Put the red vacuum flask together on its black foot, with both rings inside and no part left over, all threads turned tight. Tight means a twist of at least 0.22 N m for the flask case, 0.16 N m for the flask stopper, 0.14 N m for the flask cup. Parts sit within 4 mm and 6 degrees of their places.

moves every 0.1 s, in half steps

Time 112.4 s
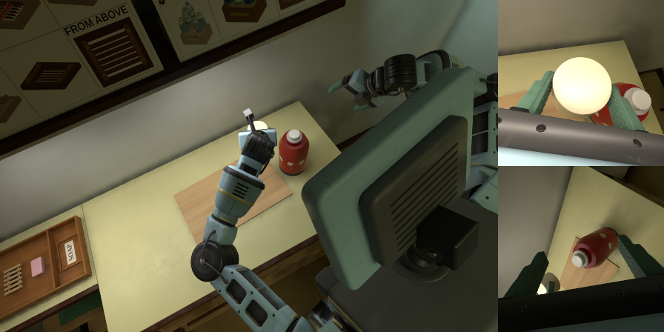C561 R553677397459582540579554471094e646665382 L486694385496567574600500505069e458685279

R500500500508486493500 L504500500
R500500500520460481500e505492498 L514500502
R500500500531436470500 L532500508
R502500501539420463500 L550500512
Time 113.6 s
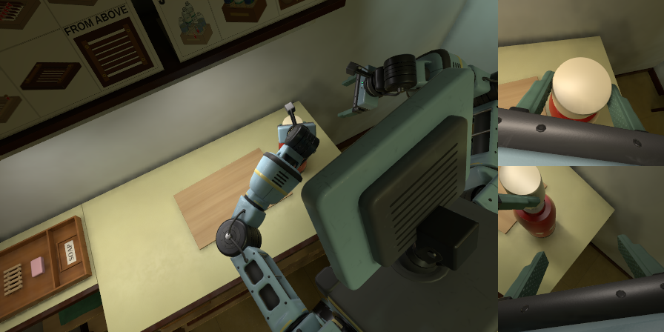C561 R553677397459582539510461592094e647663381 L516698391496567574600500505069e473686292

R500500500544410457500 L510538502
R498500499543410458500e505494498 L504536502
R500500500543410458500 L500530500
R502498501544410457500 L500524500
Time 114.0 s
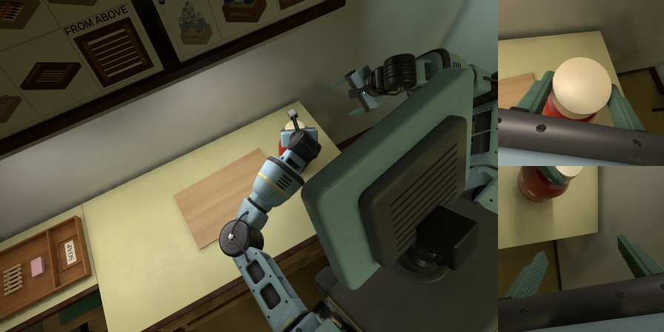C561 R553677397459582539440443556094e647662381 L517706392496567575600500505069e474690292

R500500500540420461500 L501518498
R498500499530438472500 L499520497
R498500499519462482500 L498514499
R500500500508484493500
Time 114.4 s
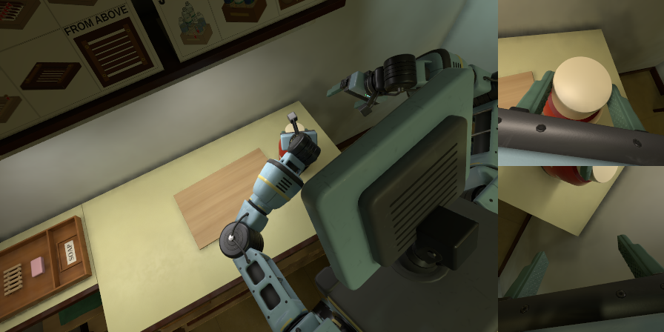C561 R553676396459582540412452508094e647662381 L517708392496566575600500505069e474692291

hold
hold
hold
L502502501497500501521
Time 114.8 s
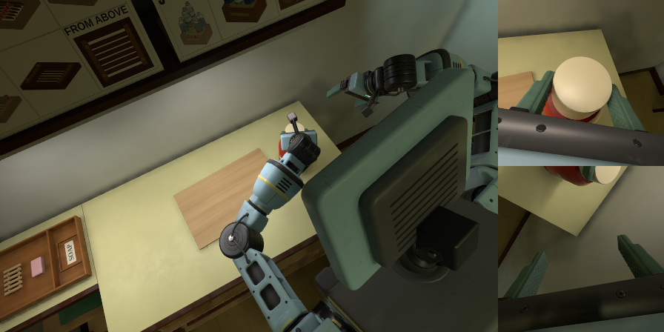C561 R553677396459582539412453506094e647662381 L517708392496566575600500505069e474692291

L502500501
R496510500499500497500
R488524497496498494500e489496504 L498496499
R474544495492494488500 L500492491
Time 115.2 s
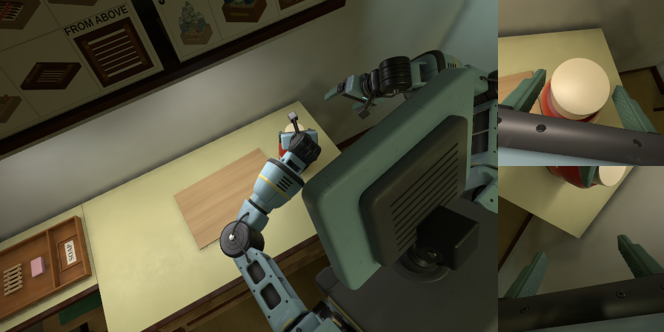C561 R552680396461584537410456506094e646662381 L517708391496567574600500505090e474691292

R464558492490490480500 L498482479
R457566489485488475500 L494466464498502499500
R453564487483486475500 L487452448496504500500
R447552486481486474500 L477444436494506499500e454468470
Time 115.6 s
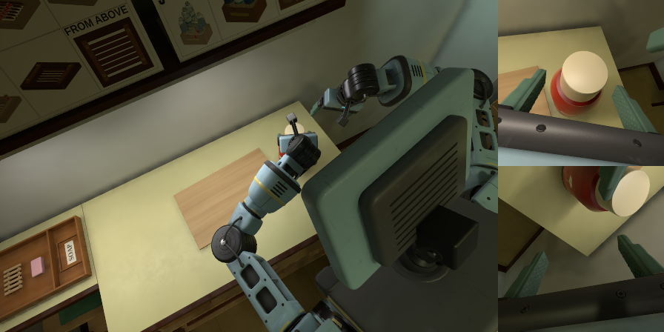C561 R542694394475594524404474501094e632663385 L516700382498568573600500503090e469689289

R440538486481484474500 L465448429492508498500
R433520487481484474500 L454466419491508500500
R430510485481486474500 L449486415489508499500
R426502484481486478500 L452496418491506500500
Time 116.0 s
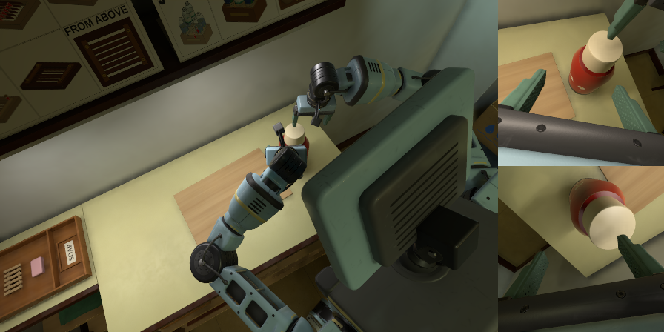C561 R527698391493599507401493492094e609662386 L506693365502573569600500498090e457685278

R430500485484488482500 L458502428494506499500
R448500489490492489500 L471504449494504499500
R468500494494496495500 L481502469
R487498500 L493500486
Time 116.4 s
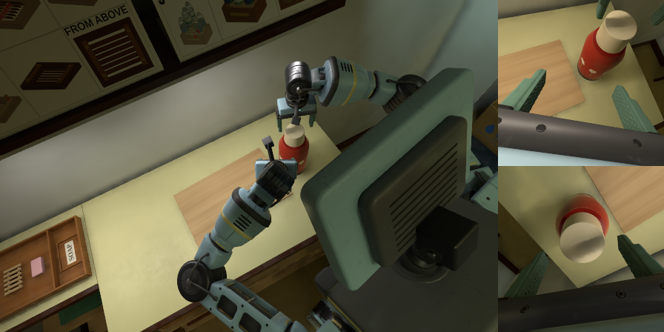C561 R517698389501600499401501487094e592661382 L500694355503575566600500496090e450686268

hold
R500500500
hold
R500502500
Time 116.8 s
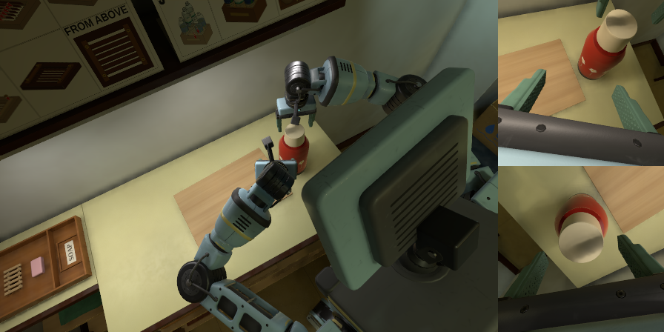C561 R517698389500600500401500487094e591661381 L500694354503575566600500496090e450686268

R499508502
R499520502
R500534500
R500544500
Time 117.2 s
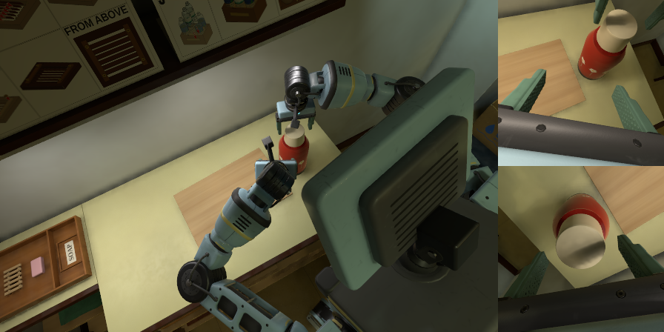C561 R517702389500600500401500487094e592663382 L500694354503575566600500496090e450686268

R500544500
R502536501
R502524501
R500512500
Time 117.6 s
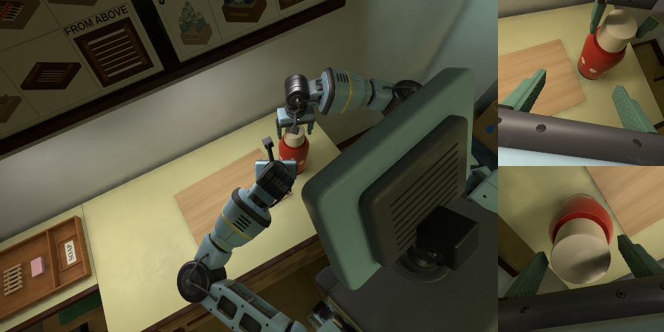C561 R517710389500600500401500487094e593667383 L500694354503575566600500496090e450686268

R500506500
hold
hold
R500500500502500501460
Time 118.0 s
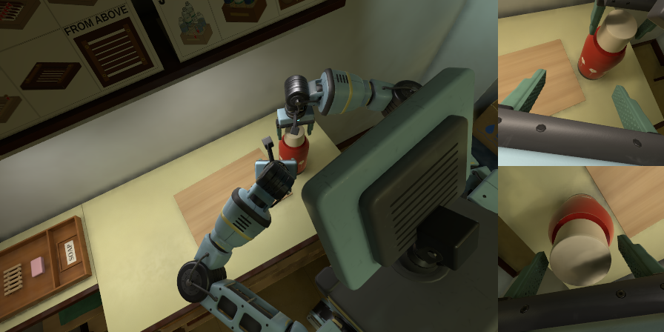C561 R517711389500600500401500487093e593668383 L500694354503575566600500496090e450686268

R500500500502500501460
R500500500500500500460
R500500500500500500460
R500500500500504500490
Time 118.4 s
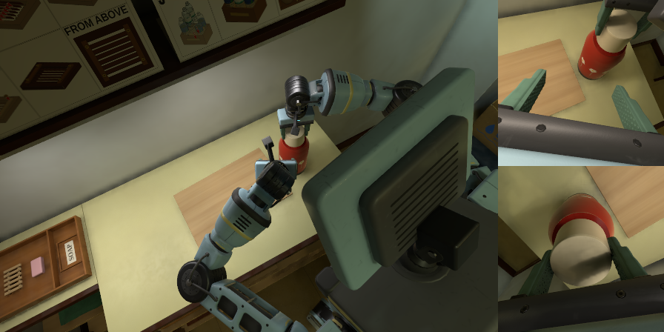C561 R517711389500600500401500487069e593668383 L500694354503575566600500496090e450686268

R500500500500528500490
R500502500500558500490e496494500
R500504500501584498500
R500506500501598498500
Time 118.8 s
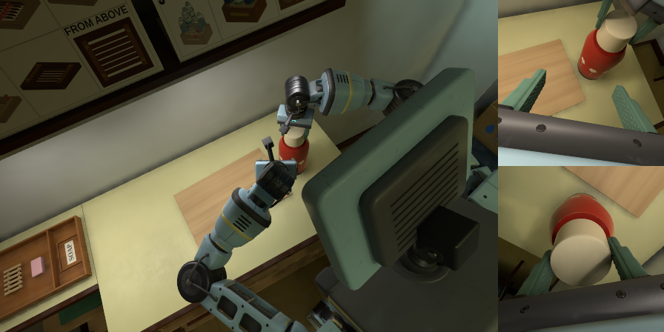C561 R517711389500600500407500535069e593667383 L500694354503575566600500496090e450686268

R500506500501602498500
R500506500501604498500
R500506500501606498500
R500506500500604500500
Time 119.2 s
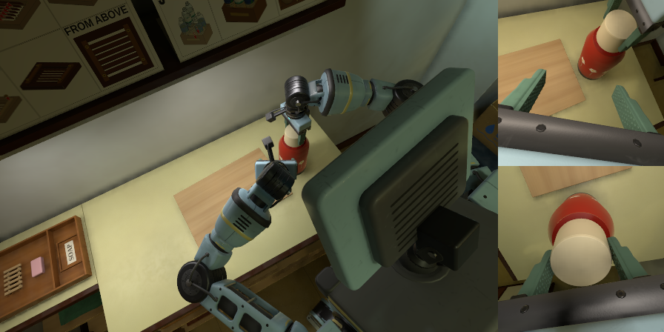C561 R517711389500600501459499591069e593667383 L500694354503575566600500496090e450686268

R500506500500604500500e500496500
R500506500500606500500
R500506500501606498500
R500506500501604498500
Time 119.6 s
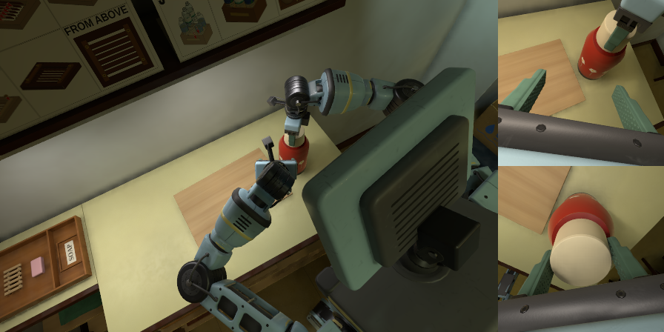C561 R517711389500600500537500593069e593666383 L500694354503575566600500496090e450686268

R501506498500604500500
R501506498500604500500
R501506498501604498500
R501506498501604498500
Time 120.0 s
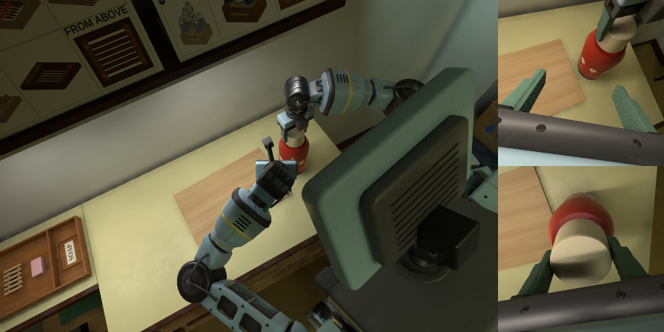C561 R517711389499600500592500539069e593666383 L500694354503575566600500496090e450686268

R501506498501604498500e500496500
R498506499501606498500
R498506499501606498500
R498506499501604498500
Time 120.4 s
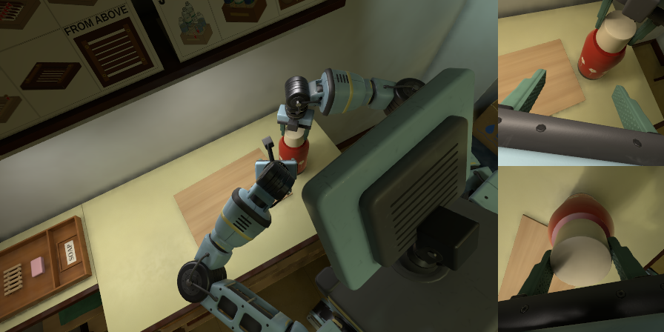C561 R517711389500600501592501461069e593666383 L500694354503575566600500496090e450686268

R500506500498604499500
R500506500498602499500
R498506499501590498500
R498506499501572498500e496494498
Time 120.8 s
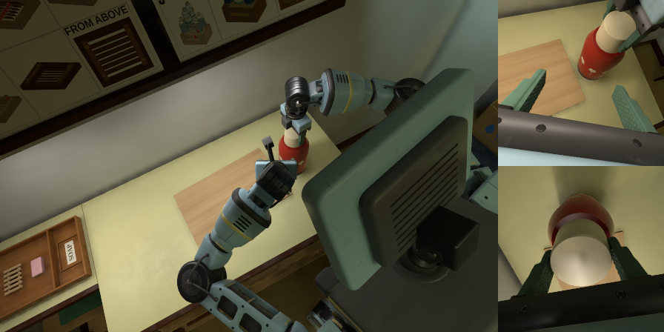C561 R517712389500600501545501410069e593665383 L500694354503575566600500496090e450686268

R500506500498542499500
hold
hold
R499502502498500499519
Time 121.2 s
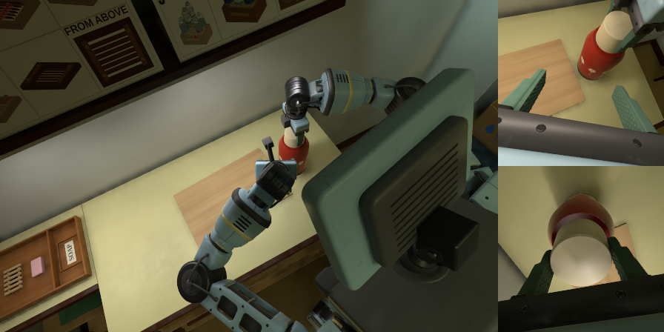C561 R517712389499600501533501406069e594665383 L500694354503575566600500496090e450686268

R499500502
hold
R501498498500494500500
R501498498500468500500
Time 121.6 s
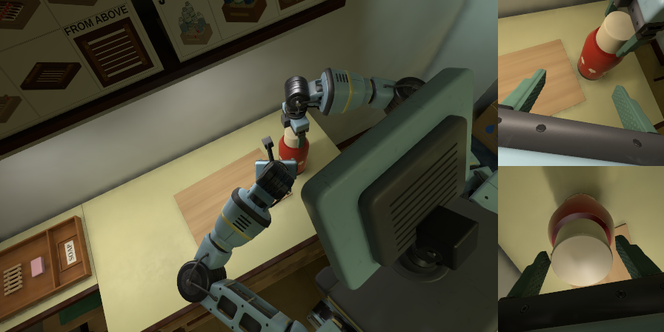C561 R517711389500600500537500407088e593665383 L500694354503575566600500496090e450686268

R500500500500436500500
R500502500500412500500
R500500500500400500500
R500500500500396500500
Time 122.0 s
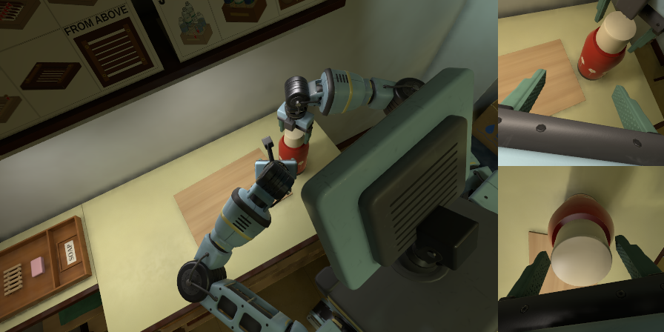C561 R517711389500600500587500451088e593665383 L500694354503575566600500496090e450686268

R498500499500394500500
R500500500498394499500
R500500500498394499500
R500502500499394502500
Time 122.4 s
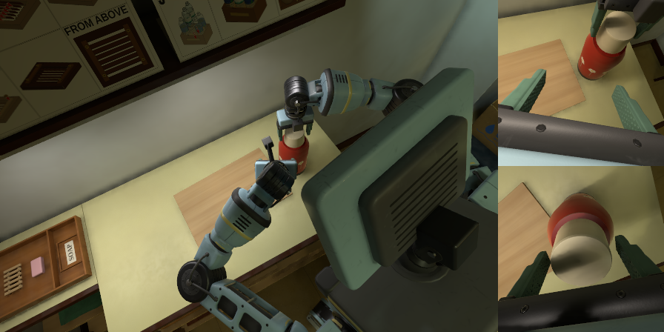C561 R516711389500600500596500529088e593666383 L500694354503575566600500496090e450686268

R500500500499394502500e502496501
R502500501500396500500
R500500500500396500500
R500500500500394500500
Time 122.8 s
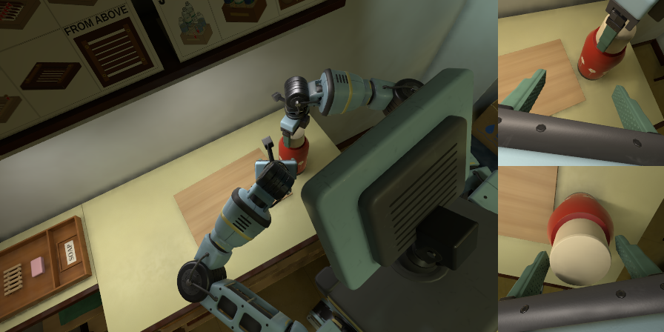C561 R517712389500600500546500589088e593666383 L500694354503575566600500496090e450686268

R500500500499394502500
R500500500497394501500
R500500500500394500500
R498500499500394500500
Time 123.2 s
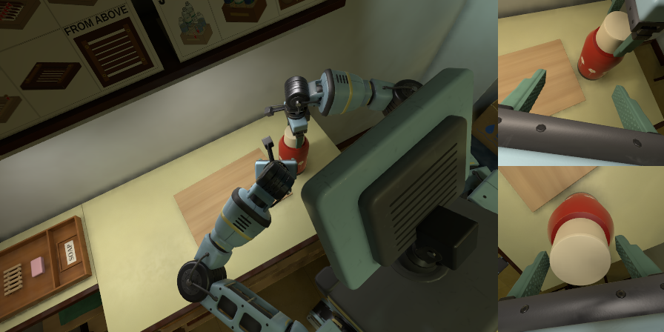C561 R517711389500600500468500595088e593667383 L500694354503575566600500496090e450686268

R500500500500394500500
R500500500500394500500
R500500500498394499500
R500502500498396499500e503496499
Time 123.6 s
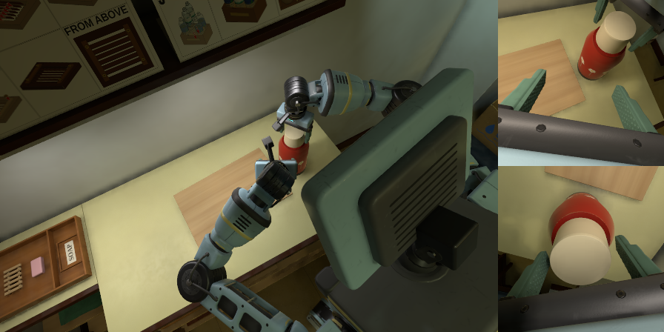C561 R516711389500600500410500543088e593668383 L500694354503575566600500496090e450686268

R500502500499396502500
R500500500499394502500
R500500500498394499500
R500500500500394500500
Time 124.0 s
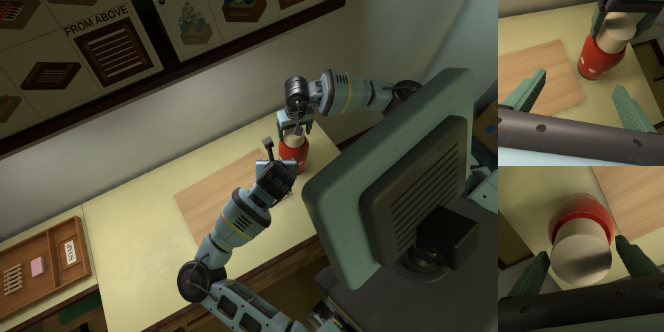C561 R517711389500600500406500465088e593667383 L500694354503575566600500496090e450686268

R500500500500394500500
R500500500500394500500
R498500499498400499500
R500500500498424499500
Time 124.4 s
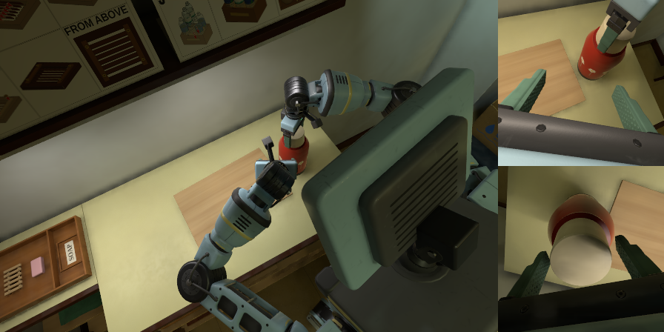C561 R516712389500600500456500410088e593668383 L500694354503575566600500496090e450686268

R500500500500452500500
R502500501500478500500
R500500500500494500500
R500500500
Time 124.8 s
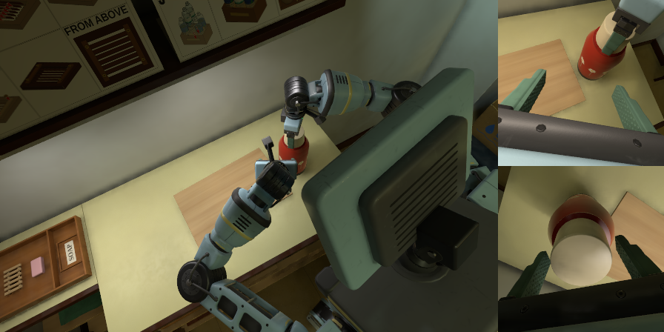C561 R516712389500600500470500405088e593668383 L500694354503575566600500496090e450686268

R500500500500500500460
R500500500500500500460
R500500500500500500460
R500500500500500500460
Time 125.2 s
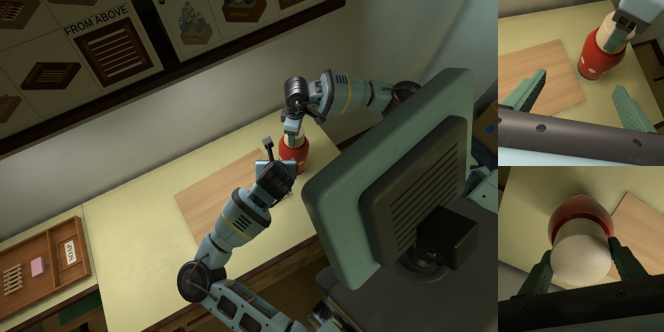C561 R516712389500600500470500405070e593668383 L500694354503575566600500496090e450686268

R500500500500506500490
R500502500500530500490
R500504500500560500490
R500504500500586500500
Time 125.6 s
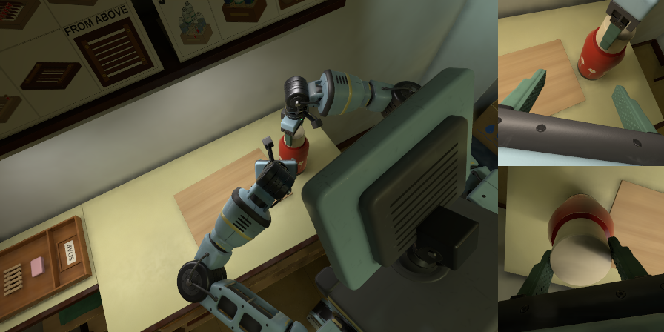C561 R516712389500600500442500419070e593668383 L500694354503575566600500496090e450686268

R500506500502600501500e502496501
R500508500503606499500
R500508500501608498500
R500508500501610498500
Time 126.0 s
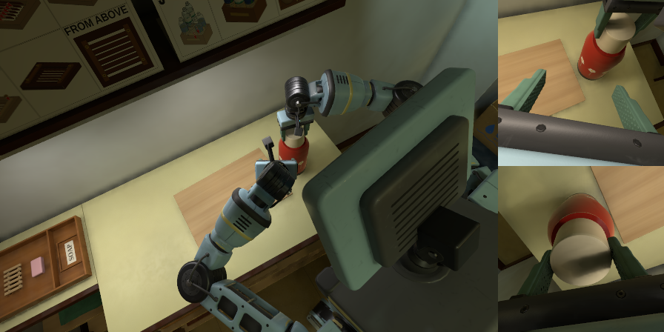C561 R516712389499600500401499485070e593668383 L500694354503575566600500496090e450686268

R500508500501610498500
R500508500501608498500
R500508500499608497500
R500508500499608497500
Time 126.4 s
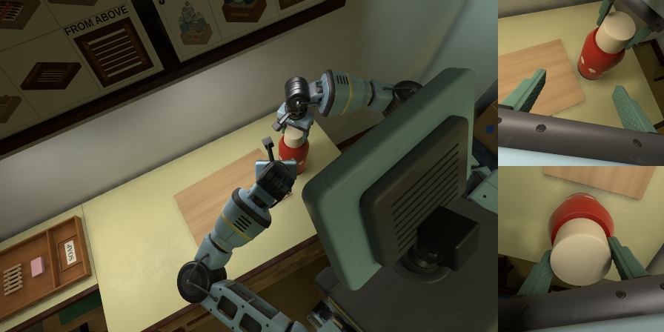C561 R517712389499600500422499562070e593668383 L500694354503575566600500496090e450686268

R500508500501608498500e500494500
R500508500501608498500
R500508500498608499500
R500508500500608500500
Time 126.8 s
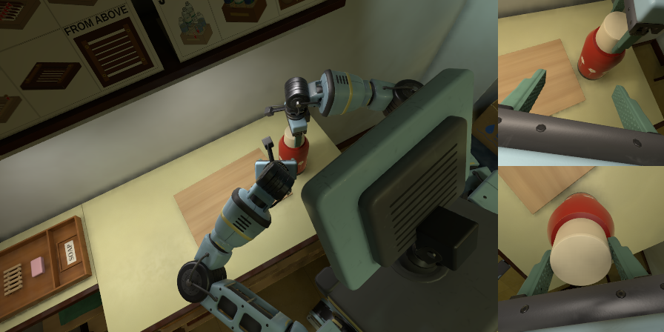C561 R517712389500600501491499600070e593667383 L500694354503575566600500496090e450686268

R500510500500610500500
R499512502500610500500
R499514502500608500500
R499514502501608498500
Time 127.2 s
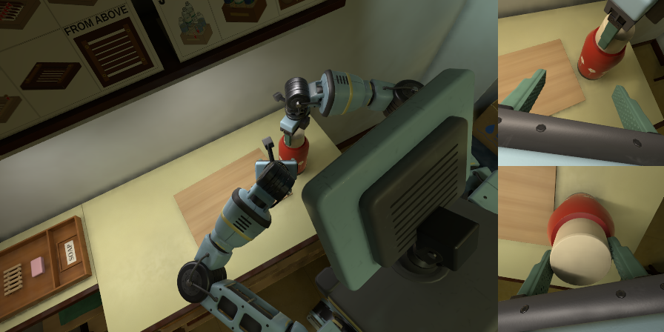C561 R517712389499600501559500581070e593667383 L500694354503575566600500496090e450686268

R499516502501608498500
R499518502500608500500
R499518502501608498500e503500499
R499518502499608497500
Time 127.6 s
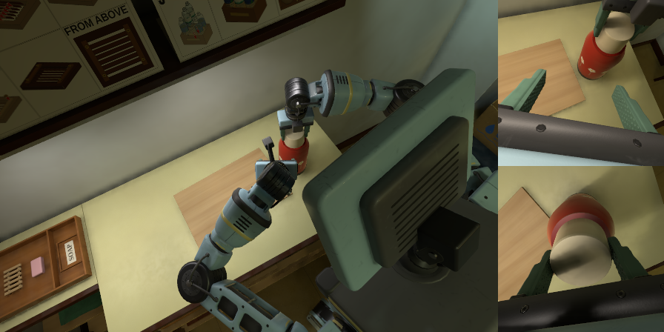C561 R517712389500600501600500502070e593667383 L500693354503575566600500496090e450686268

R499518502498608499500
R499518502501610498500
R499518502501604498500
R500518500501578498500
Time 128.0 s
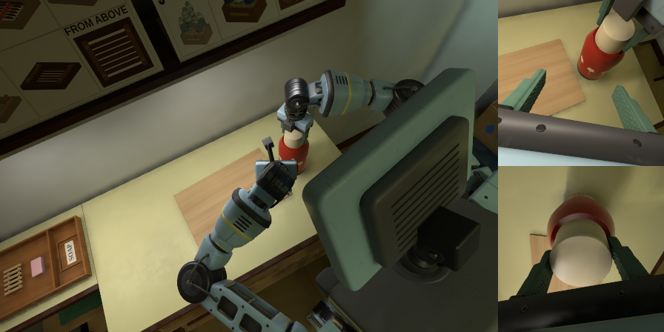C561 R516713389500600501574501433071e593666383 L500694354503575566600500496090e450686268

R502516501498548499500
R502512501498524499500
hold
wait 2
R500502500501502498522
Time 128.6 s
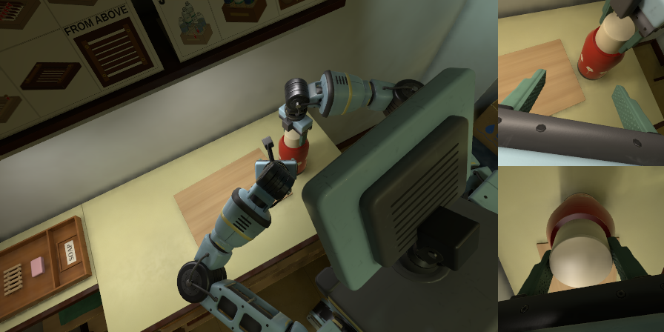C561 R516713389499600500564500423070e593667383 L500694354503575566600500496090e450686268

R500494500
hold
R500492500
R500482500
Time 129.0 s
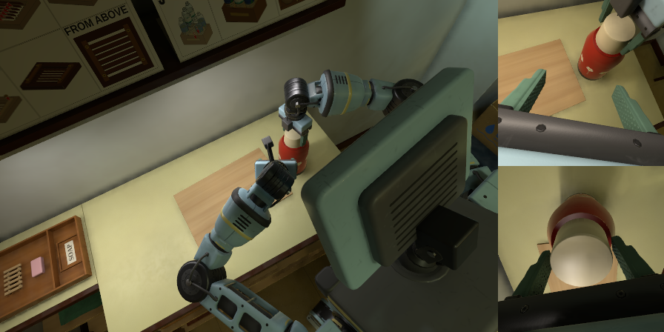C561 R516712389500600501563500422086e593666383 L500694355503575566600500496090e450686268

R500476500
R502462501499500502500
R505452503503498503500
R517458506508492510500
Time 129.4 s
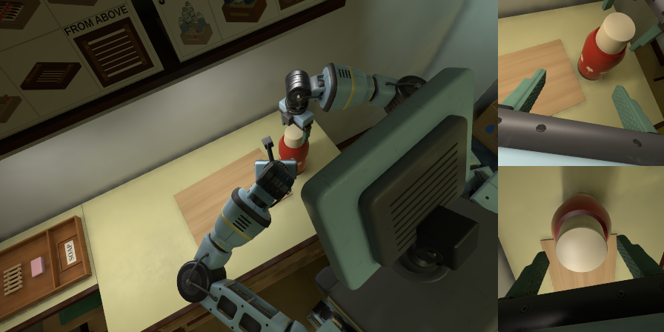C561 R517704389499600501563502423092e594662382 L500694355503575566600500496090e450686268

R531470510514488517500
R537480515519488520500
R538484518521486521508
R537488515520484523500
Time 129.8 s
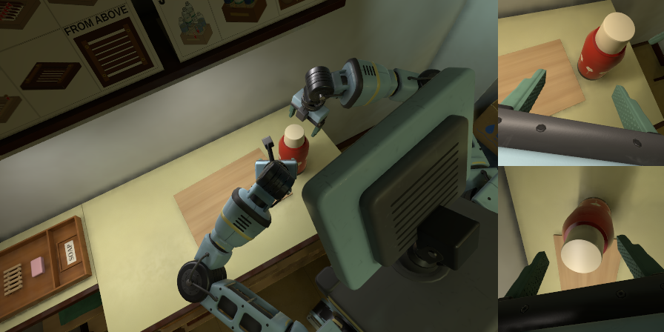C561 R524699392484598514569522431099e609661385 L500694355503575566600500495090e450686268

R537490515523484522500e586502504
R540490514523486522500
R540488514524486520500
R540490514523486517500
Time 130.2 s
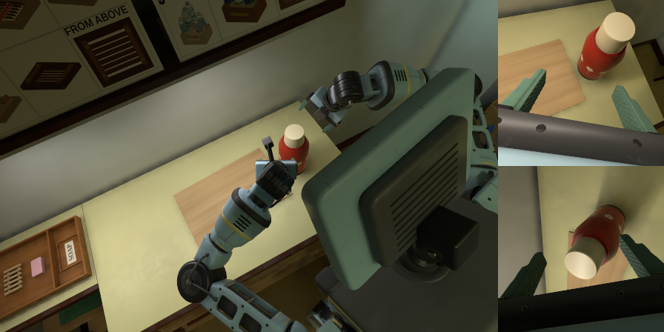C561 R533696395465590528571545445100e627663386 L500694354503575566600500495090e450686268

R538492513519490516500
R533494511515492511500
R522496506510496507500
R510498502
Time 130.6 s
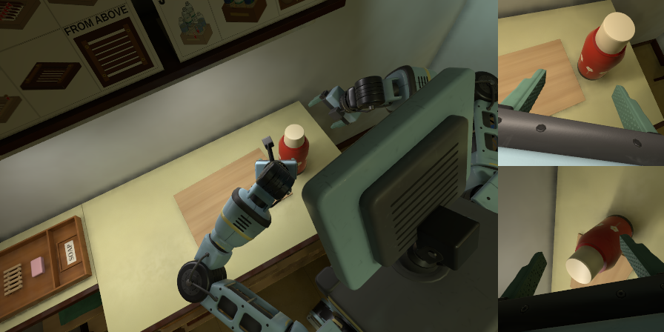C561 R540695397456582536569557455100e640665384 L500694354503575566600500496090e450686268

hold
hold
hold
hold
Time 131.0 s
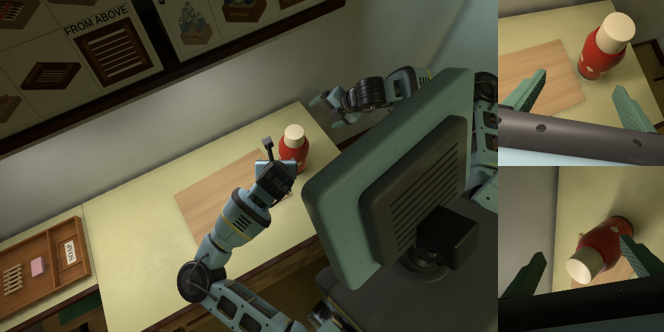C561 R540695397456582536569557455100e640665384 L500694354503575566600500496090e450686268

hold
hold
hold
hold
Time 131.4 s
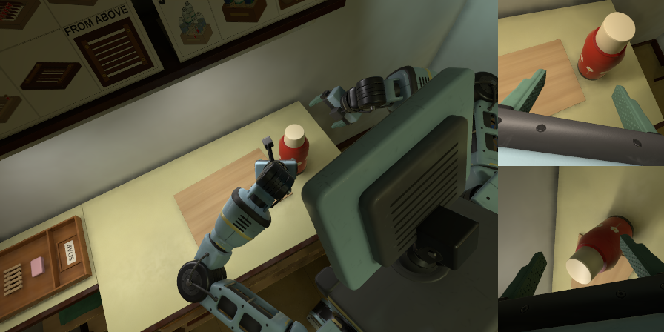C561 R540695397456582536569557455100e640665384 L500694354503575566600500496090e450686268

hold
hold
hold
hold
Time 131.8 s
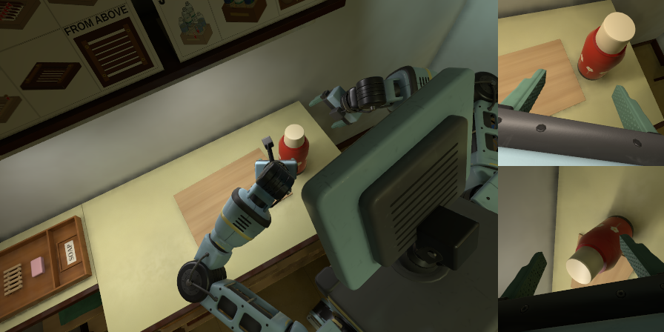C561 R540695397456582536569557455100e640665384 L500694354503575566600500496090e450686268

done
